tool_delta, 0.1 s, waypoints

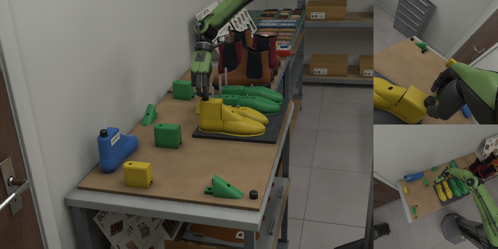R 26 573 1561, 0 100 0, -30 0 -95, 30, tips 15 24 124, 24 69 125, 6 69 125, -10 41 66. Base. Camera 746, -3 41 91, 100 7 0

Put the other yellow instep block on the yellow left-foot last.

R501500479499501500499t500500500i500500500m500500500r500500500 B500500500
